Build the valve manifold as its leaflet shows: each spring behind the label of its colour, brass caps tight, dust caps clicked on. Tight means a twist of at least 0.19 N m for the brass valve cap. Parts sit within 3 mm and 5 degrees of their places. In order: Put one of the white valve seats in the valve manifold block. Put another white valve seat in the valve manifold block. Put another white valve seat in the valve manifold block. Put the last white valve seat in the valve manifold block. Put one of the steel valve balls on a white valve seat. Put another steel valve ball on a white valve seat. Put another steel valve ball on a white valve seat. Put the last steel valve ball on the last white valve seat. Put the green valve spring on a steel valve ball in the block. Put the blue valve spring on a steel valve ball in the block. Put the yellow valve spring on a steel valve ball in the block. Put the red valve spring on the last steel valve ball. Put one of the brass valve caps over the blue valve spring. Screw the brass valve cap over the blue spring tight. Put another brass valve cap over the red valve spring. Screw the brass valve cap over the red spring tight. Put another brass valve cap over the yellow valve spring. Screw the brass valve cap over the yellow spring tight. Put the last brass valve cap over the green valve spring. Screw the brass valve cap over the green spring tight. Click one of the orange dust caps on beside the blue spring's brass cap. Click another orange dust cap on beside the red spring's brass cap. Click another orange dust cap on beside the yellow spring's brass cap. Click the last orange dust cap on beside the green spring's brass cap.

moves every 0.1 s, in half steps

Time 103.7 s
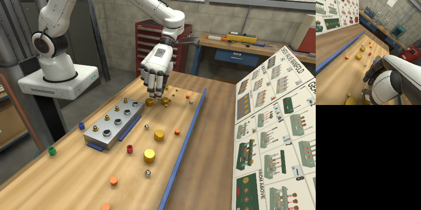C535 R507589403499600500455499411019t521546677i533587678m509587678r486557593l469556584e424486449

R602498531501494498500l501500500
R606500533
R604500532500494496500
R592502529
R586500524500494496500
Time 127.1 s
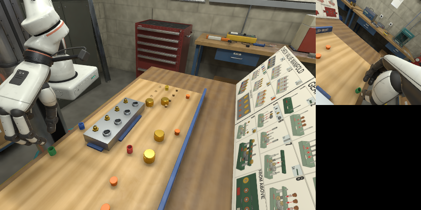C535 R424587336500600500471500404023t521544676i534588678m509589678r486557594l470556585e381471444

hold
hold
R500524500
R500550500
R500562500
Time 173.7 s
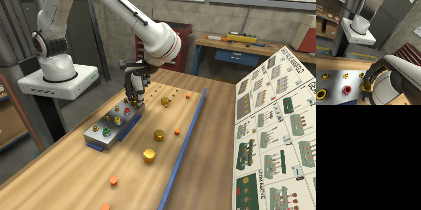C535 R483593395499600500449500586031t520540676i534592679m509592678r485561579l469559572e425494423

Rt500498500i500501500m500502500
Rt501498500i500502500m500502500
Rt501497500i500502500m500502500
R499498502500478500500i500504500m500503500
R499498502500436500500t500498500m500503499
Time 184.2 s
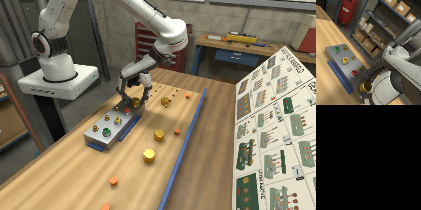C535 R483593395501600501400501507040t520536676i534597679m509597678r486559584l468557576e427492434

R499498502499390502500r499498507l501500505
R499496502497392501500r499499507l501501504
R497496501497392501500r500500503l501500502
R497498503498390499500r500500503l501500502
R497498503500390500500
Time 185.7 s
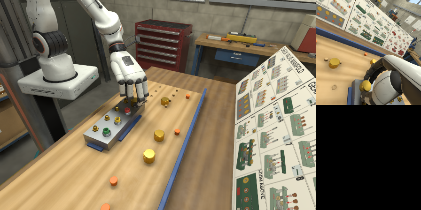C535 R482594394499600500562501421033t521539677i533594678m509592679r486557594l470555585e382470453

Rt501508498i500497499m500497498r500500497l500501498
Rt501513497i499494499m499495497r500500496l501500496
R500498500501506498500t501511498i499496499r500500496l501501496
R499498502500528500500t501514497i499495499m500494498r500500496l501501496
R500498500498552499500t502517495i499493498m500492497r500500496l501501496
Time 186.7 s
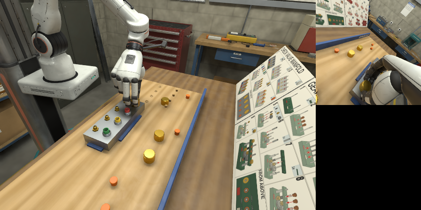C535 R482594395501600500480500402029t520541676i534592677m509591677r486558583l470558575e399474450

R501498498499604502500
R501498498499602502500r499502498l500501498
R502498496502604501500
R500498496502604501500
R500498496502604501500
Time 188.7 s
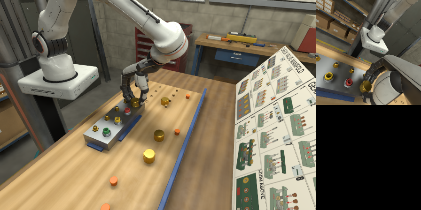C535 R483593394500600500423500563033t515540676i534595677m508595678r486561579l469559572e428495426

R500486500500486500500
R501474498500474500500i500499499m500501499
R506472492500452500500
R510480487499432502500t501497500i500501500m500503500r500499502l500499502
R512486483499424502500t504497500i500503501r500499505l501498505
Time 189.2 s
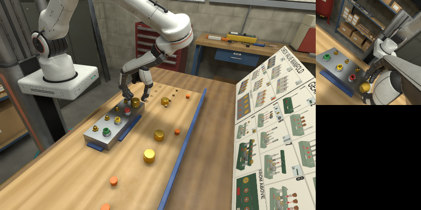C535 R485588392501600500406501533036t515538676i534594677m508596677r486560580l469559572e428494430

R512488481499422502500t505497500i499503501r500498505l502496506
R513490480499420502500t504498501i499502501r500498509l501498507
R515492480499422502500t503499501r500499506
R513494480497422501500i500501500r500500505l500500505
R513494480498422499500t501500500r500500503
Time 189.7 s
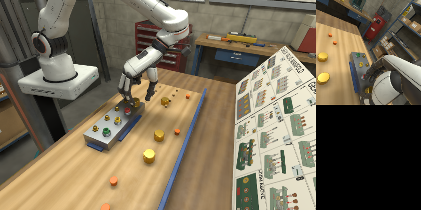C535 R489586386500600501411500455042t521534677i534598678m508598678r486558591l469556582e425489438

R513494480498422499500r500500503
R513496480498424499500r500499502l501500502
R516496479498434499500r500499502
R519496471498450499500
R532496451498472499500
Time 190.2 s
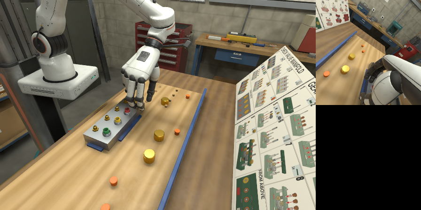C535 R494586379499600500450500413043t521534677i534598678m508598678r486557594l470556585e416482442

R544498429
R553500414
R553500414
R543500431
R530500452
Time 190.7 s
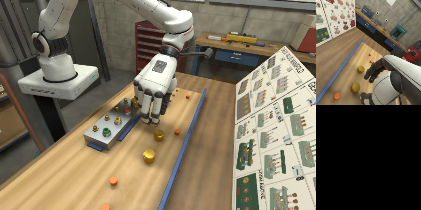C535 R507586359499600501451500413043t521534677i534598678m508598678r486557594l470556585e428493432

R515500476
R503498493
hold
R497498501
hold
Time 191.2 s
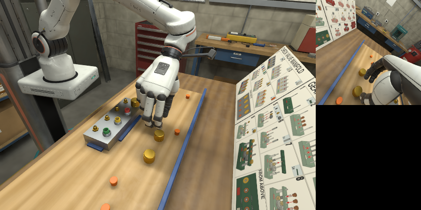C535 R508586357500600500451500413043t521534677i534598678m508598678r486557594l470556585e430495431

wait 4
R499496502
hold
hold
hold
R497532501
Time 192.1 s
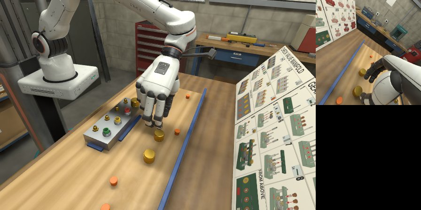C535 R508585357500600500451500413043t521534677i534598678m508598678r486557594l470556585e430495431

R497564501
R497574501
R497558501
R497538501
R497522501t500503500i500498500m500497500
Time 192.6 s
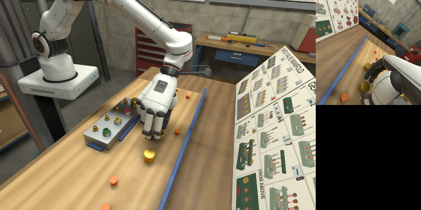C535 R508601357500600500451500413043t521534677i534598678m508598678r486557594l470556585e433499429

R497508501t500505500i500496500m500495500
R497502501t500505500
Rt500505500i500496500m501495500
Rt500504500i500496500m501495500
Rt500499500i500496500m501500500
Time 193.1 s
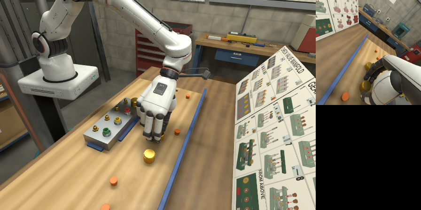C535 R508602357500600500451500413033t521539677i534594678m509593678r486557594l470556585e433499429

Rt500503499i500499500m500498499
Rt501510498i499498499m499496498r500501497l500500498
Rt501513497i499497499m499494498r500500496l501500496
Rr500500496
R498498499500498500500i500495499r500500496l501501496
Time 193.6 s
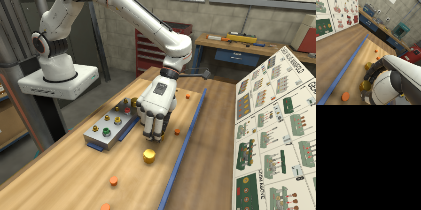C535 R508602357500600500451500413030t522541676i533593678m509592678r486557590l470556581e433499429

R497484501500494500500r500500496l501501496
R495464502500488500500r500500496
R482444512500472500500t501511498m500493498r500501496l500501497
R465438526500454500500t501513497i499494499r499501496l500500497
R448444539501446498500t501514496i498493498m500492497r499501496l500501497
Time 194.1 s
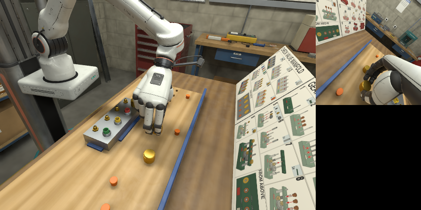C535 R506595358499600500466500406030t522541677i534593678m509592678r486557585l470557577e423489433

R436456548501442498500r499501497l500501497
R428472552502440501500r500502497
R424480554502440501500l500501498
R424486554502442501500
R427490553500444500500r499502499l500501499
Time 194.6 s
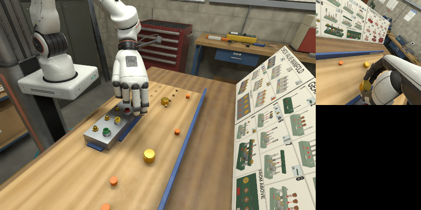C535 R488586371500600500522500402030t522541676i533593678m509592678r486559580l469559573e393472446

R438494543501454498500
R454496530503466499500
R474496515502480501500
R491498505
hold
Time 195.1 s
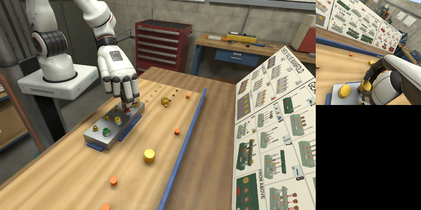C535 R476585380500600499553499415030t522541676i533593678m509592678r485561579l469559572e378470454

hold
hold
hold
R498514499502500501500
R497528501
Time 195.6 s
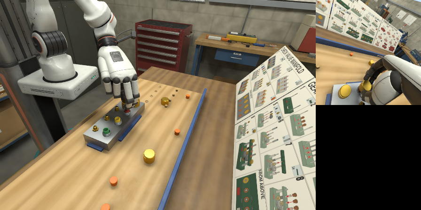C535 R476586380500600500552500415030t522541676i533593678m509592678r485561579l469559572e379470453

R497532501
R499522502t500514497
R500514500
R498510499500504500500
R497504501500528500500
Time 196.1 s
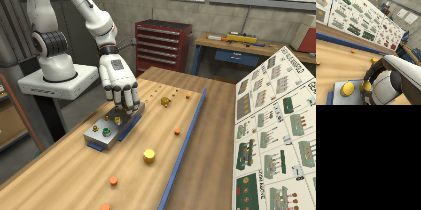C535 R476592380500600500552501415030t521541677i533592678m509591678r485561579l469559572e382470451

R497500501500552500500
R497500501500566500500
R498500499499576502500
R498500499499588502500
R500500500499598502500
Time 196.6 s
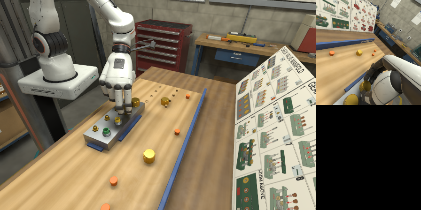C535 R476592380501600500490500401030t521541677i533592678m509591677r485561579l469559572e394472448

R500500500499604502500
R498500499501608503500
R498500499501608503500
R498500499501608503500
R498500499502610501500
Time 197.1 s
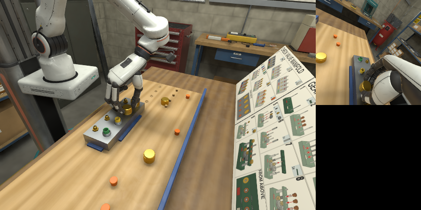C535 R476592380500600499411500455030t521541677i533592678m509591678r485561579l469559572e418484437

R498500499502608501500
R498500499503608499500
R497500501503610499500
R497500501503610499500
R497500501501608498500
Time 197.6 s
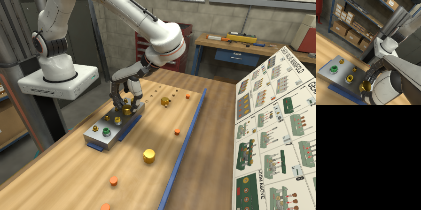C535 R477592380499600499415499553030t521540677i533592678m509591677r485561579l469559572e427497422

R497500501502608496500
R498500499502584496500t500508498i500497499m500497499
R498500499502542494500t501500500i500501500m500500501
R498498499502514496500t501499500m500501500
Rt501498500i500502500m500501500
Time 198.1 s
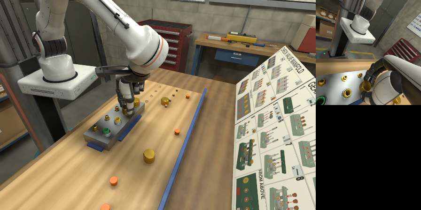C535 R477592380499600500461499592033t521539677i534593678m509592678r485561579l469559572e421496415

Rt500498500i500502500m500502499
Rt500497500i500503500m500503500
R497498501499476497500m500503500
R499498502501434498500t500498500i500501500r500499502l500499502
R500498504500404500500r500497504
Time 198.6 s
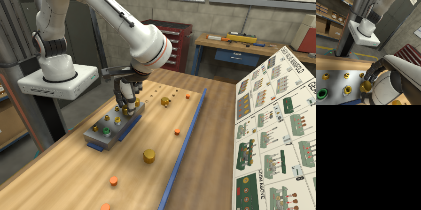C535 R477592380501600500441500581039t521536677i534596678m509596678r485560580l469559572e423497417

R500500504499394502500r501497509l501497507
R498498504499390502500t501500500l500499504
R499498502498390504500l502497505
R499498502498390504500r500500503l502498504
R498498504499390502500r499500503l501498504
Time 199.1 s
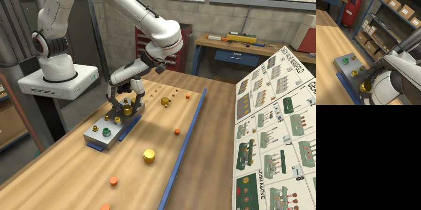C535 R477593380501600501400501504040t521535677i534596678m509596678r486557589l469556579e424490431

R498496504499390502500r499500503
R499496502497392501500r500500503l500500502
R499496502497390501500i500501500l501501502
R497496503498390499500
R497496503498394499500
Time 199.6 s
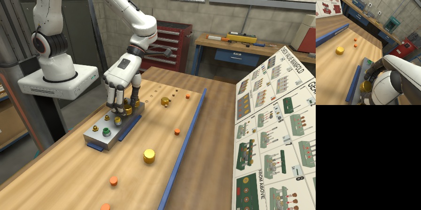C535 R476593380499600501444500417040t521535677i534597678m509596678r486557593l470555584e405476444

R497498503499396497500l500500501
R497498503501402498500
R497496503501414498500
R497496501499426497500
R497496501499436497500t500504500i500498500m500497500
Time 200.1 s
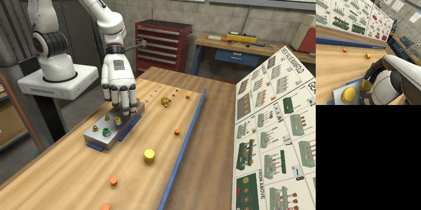C535 R476593380498600501536501407040t521536677i534597678m509596678r486557594l470555585e386471450

R498496499500460496500t500506500i500496500m500495500
R499496497500486496500
Rt500505500i500496500m500499500
Rt500500499i500496501m500501500
R500498500500500500500i500499500
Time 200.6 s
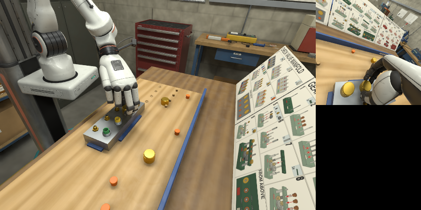C535 R476593380500600500552500415033t522539677i534593678m509594678r486557594l470555585e383470451

Rt500507498m500496499r500500499l500500499
Rt501514497i499497498m500493498r500500496l501500496
Rt501511498i499497499m500495498
Rt501509499m500496499r500500496l501501496
R499500502500516500500t501510498m500495498r500500496l501501496
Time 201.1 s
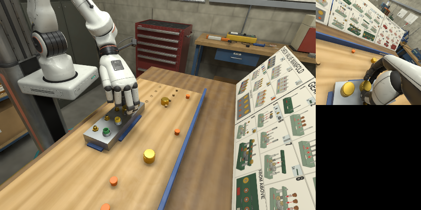C535 R476593380500600500552501415031t522540676i533593678m509592678r486557590l470555581e383470451

R499500502500544500500t501511497i500496499r500500496
R500500500498562499500t501512497m499494498r499501496l500501497
R500500500498570499500t501514497i499494499m499492498r499501496l500501497
R501500498499582502500t502515496i499494498m499492497r499501496l500501497
R501500498499596502500r500501496l500501497
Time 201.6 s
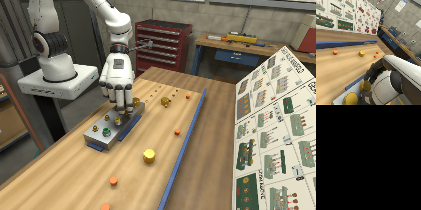C535 R476593380501600500497500400030t521541676i534592678m508592678r486558583l470558575e392472448

R501500498499604502500
R501498498499608502500r500502498l500501498
R501500498501608503500
R499500497501608503500
R498498499502608501500r499502499
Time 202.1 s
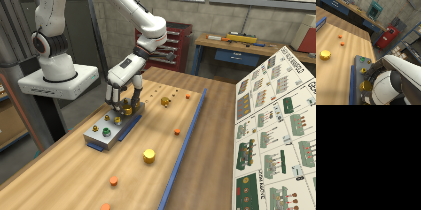C535 R477593380500600499415500448030t521541676i534592677m508592678r486560580l469559573e417483438

R498500499502610501500
R498500499502608501500
R498500499500608500500
R498498499501610498500
R496498498502608496500
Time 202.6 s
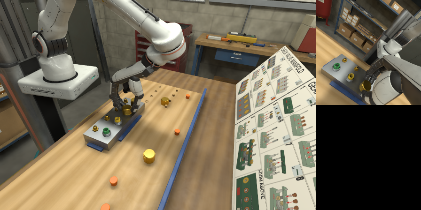C535 R477593380499600499411500546030t521541676i534593677m508592678r485561580l469559572e427496423

R496498498502608496500
R496498498502600496500t501510498i499495499m500495499
R497498501502562496500t500503500i500499500m500499500
R497498501502524496500t500499500i500501500m500501500
R499498502501506498500t501499500i500502500m500501500
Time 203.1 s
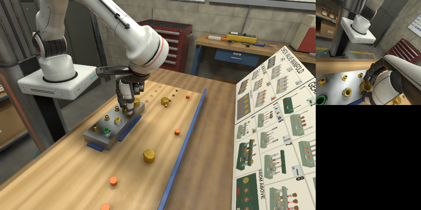C535 R477592380499600500460500592032t521540677i534593678m508593678r485561580l469559572e421496415

R497498501501502498500t501499500i500502500m500502500
Rt501498500i500502500m500502500
R497498501501488498500
R499498502500450500500i500499500
R499500502500410500500t500498500i499500500m500501500r500497504l501498505
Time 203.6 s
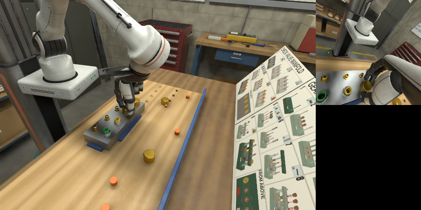C535 R477592380500600500446500584037t522538677i534596678m508595678r485561580l469559572e423497416

R500500504499394502500r501496505
R498498504498392504500i500501500m501501500r501498508l500499504
R498496504498390504500r501499506l500499502
R498498504498390504500r500500506l500500502
R498498504499390502500i500501500r499501504l500500502
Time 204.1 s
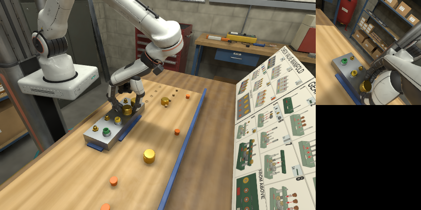C535 R477593380501600501400501500039t521536677i534596678m509596678r487557589l469557578e424491430

R499498502499390502500r499500503l501500502
R497496501497390501500r500500503l501500502
R497496503497392501500l501500502
R497496503498390499500l500500502
R498496504498392499500l500500502
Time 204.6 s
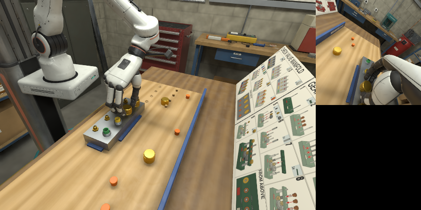C535 R476593380500600501439501421039t521536677i534597678m509596678r486557593l470557581e407477443

R498496504498394499500l500500502
R497498503501402498500
R496498500501414498500l500499501
R497496501499424497500l501499501
R497496501500430496500t500502500m500498500l501499501
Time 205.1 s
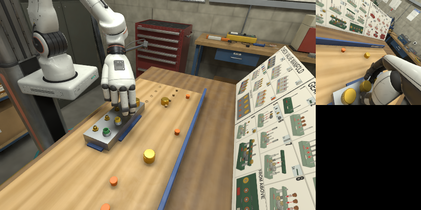C535 R476593380498600501532501405039t521536677i534597678m509596678r486557594l469556584e386471450

R497496501500452496500t500505500i500497500m500495500
R498496499499478497500
Rt500504500i500497500m500495500
Rt500499500i500497501m500500499
Ri500496501
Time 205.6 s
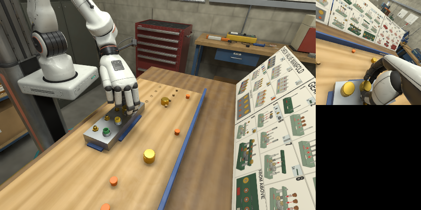C535 R476593380499600500552500415033t522539677i534594678m509593678r486557594l470556584e383470451

Ri500495500
R498500499501502498500t500506499i499498499m500496500r500500499
R497500501500522500500t500511498i499497498m499494499r500500496l500500497
R499500502500548500500t500509498l501500496
R500500500500562500500t501509498i499496499r500500496l501501496
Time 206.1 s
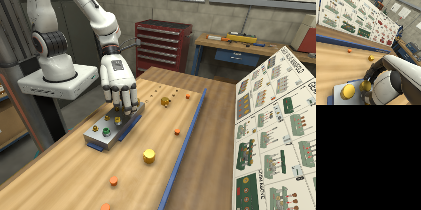C535 R476593380500600501536500407031t521540677i534593678m509592678r486557591l470556582e385471450

R500498500499572502500t502510498i499495499m500494498r499500496l501501496
R500498500499588502500t502512498i499494499r499500496
R500500500499598502500t501514496i499493498m500493497r500501496l500501497
R500498500499604502500t501515496r500501496l500501497
R501498498499608502500r500501496l500501497
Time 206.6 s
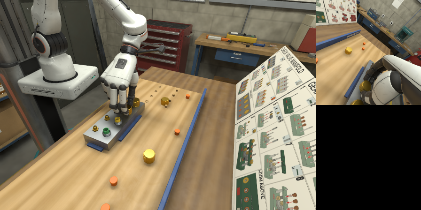C535 R476593380501600500456500410030t521540677i534592678m509591677r486558585l470557576e403476445

R501498498501608503500r500501496l500501497
R500498500501608503500
R500500500502608501500t503515496r499502498l500501498
R500498500500610500500
R499498497502610501500
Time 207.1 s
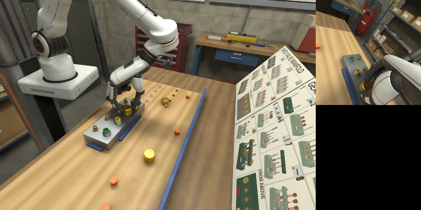C535 R477593380500600499402500480030t520541676i534592678m509591677r486559581l469559573e424490432

R499498497503608499500r500502499
R498498499501608498500
R498498499501610498500
R498498499502610496500
R496498498502592496500t501509498i499496499m500496499
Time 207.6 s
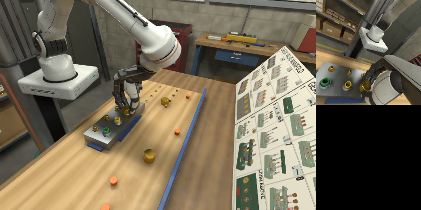C535 R477593380498600499432499573030t521541676i534592678m509591677r486561580l469559572e425498417

R496496498502552496500t500501500i500499500m500499500
R497496501502518496500t500499500i500501500m500501500
R499498502500506496500t501498500i500502500m500501500
Rt501498500i500502500m500502500
R497498501501498498500t501498500i500503500m500503500
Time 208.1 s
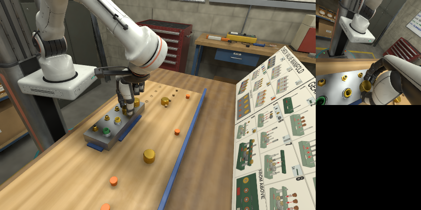C535 R477593380499600500461500592035t521538676i534595678m509594678r486561580l469559572e421496415

R497498501501480498500t500498500
R499498502500440500500i500501500r500499502l500499502
R499498502500406500500t500499500m500501500r500500505l501496504
R500500504499392502500r500499506l501497507
R498498504498390504500r500499504l501499504
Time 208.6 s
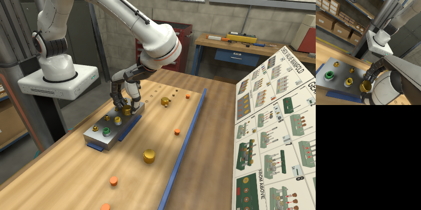C535 R477593380501600501422501562039t521536676i534596678m509596678r486561583l469556576e426496421

R498498504498392504500i500501500r500496506l501500503
R499498502499390502500r500497506l501500502
R499498502499392502500r500498505l500500502
R498496504499390502500r500500503l500500502
R498496504497390501500t501500500r500500502l500500502
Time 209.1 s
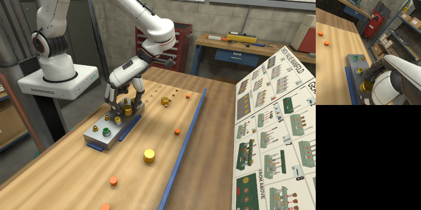C535 R477593380500600502410501457039t521536676i534597678m509596678r486557592l469556581e419485436

R498496504497390501500r500500502l501500503
R497496503497392501500
R497498503498392499500l501500502
R497498503501398498500
R497496503501404498500
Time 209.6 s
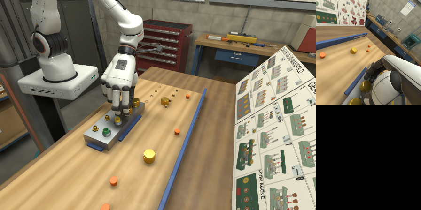C535 R476593380499600501488501401039t521536676i534597678m509596678r486557594l470556584e396473447

R497496501499414497500
R497498501499424497500
R497498501500434496500t500502500i500497500m500498500
R498496499500458496500t500505500i500495500m500495500
R498496499499484497500i500495500
